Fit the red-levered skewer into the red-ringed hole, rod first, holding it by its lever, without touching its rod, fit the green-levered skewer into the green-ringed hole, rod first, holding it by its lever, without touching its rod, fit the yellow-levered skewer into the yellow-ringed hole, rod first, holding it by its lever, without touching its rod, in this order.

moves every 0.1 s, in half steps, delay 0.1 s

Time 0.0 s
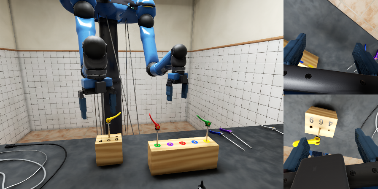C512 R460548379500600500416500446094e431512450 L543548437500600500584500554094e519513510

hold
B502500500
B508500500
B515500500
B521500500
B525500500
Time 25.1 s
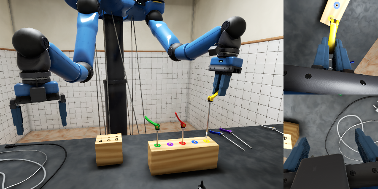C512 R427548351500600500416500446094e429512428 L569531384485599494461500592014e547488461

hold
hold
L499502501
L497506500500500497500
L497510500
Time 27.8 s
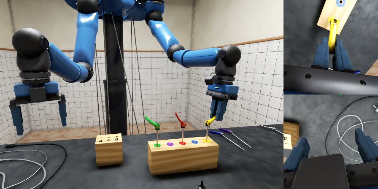C512 R427548351500600500416500446094e429512428 L568555384487599494461501592022e546490462

hold
hold
hold
L500496503
L503474503
L506450503500500500540
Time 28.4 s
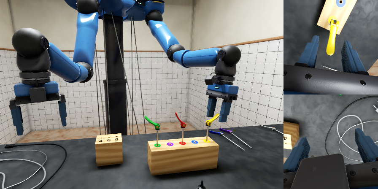C512 R427548351500600500416500446094e429512428 L568554384487599494461501592047e546490462

L508432503500500500540
L509424506500500500540
L510422507500500500538
L511424506
L508436503
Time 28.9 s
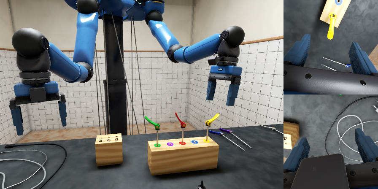C512 R427548351500600500416500446094e429512428 L570536386488599493461501592085e547490462

L506454503
L504476501
L501492501
hold
hold
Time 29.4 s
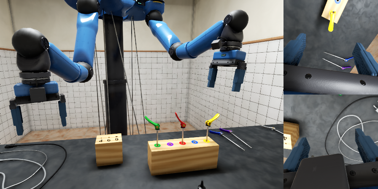C512 R427548351500600500416500446094e429512428 L572526386488599494461501592094e548488461

hold
hold
hold
hold
L500498500
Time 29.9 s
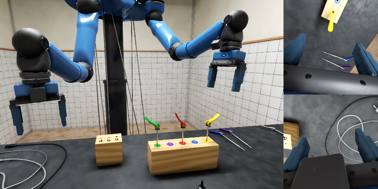C512 R427548351500600500416500446094e429512428 L572526386487599494461501592094e548488461

hold
hold
hold
hold
hold
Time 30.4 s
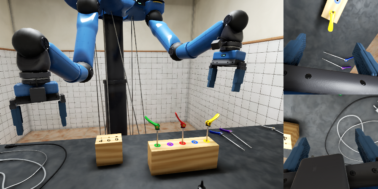C512 R427548351500600500416500446094e429512428 L572526386487599494461501592094e548488461

done
